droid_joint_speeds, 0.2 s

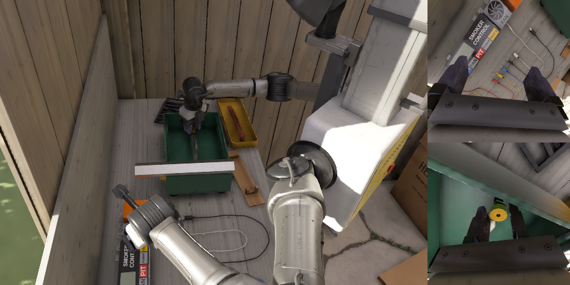R joints 67 10 -74 73 -115 94 62, 585 -7 84, 1 0 -100, -5 -100 0, 34. L joints 64 129 -74 137 -70 50 -6, 240 483 249, 40 -23 -89, -20 -97 16, 94. Torso joints 323. Base. Camera -161 768 965, 47 -58 -66, -74 -67 6

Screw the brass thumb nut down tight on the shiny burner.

[0.00, 0.00, -0.01, -0.02, -0.01, -0.01, -0.04, 0.64, 0.00, 0.00, 0.00, 0.00, 0.00, 0.00, 0.00, 0.00, 0.000, 0.000, 0.000, 0.00]
